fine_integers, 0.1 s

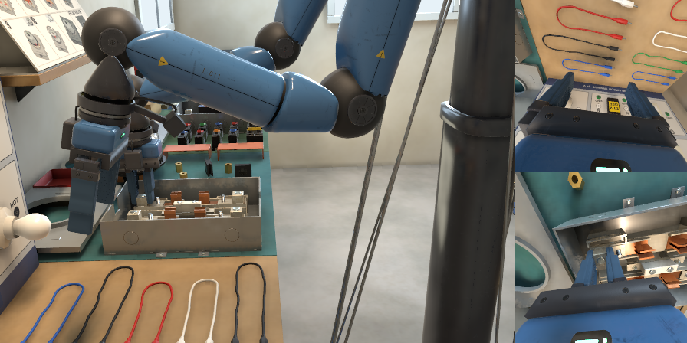R 552 -74 57, 0 0 -100, -100 1 0, 22. L 525 305 203, 24 5 -97, -1 100 5, 94. Base. Camera 303 926 475, 0 -94 -35, -100 1 -3
55223,-7438,5741,22138,-22287,-50,2151,52511,30544,20277,-14,28970,719,9400,0,0,0

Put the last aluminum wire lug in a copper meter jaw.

55242,-7434,5608,22040,-22384,-49,3650,52554,30520,20260,-13,28975,724,9400,-9,-17,-2
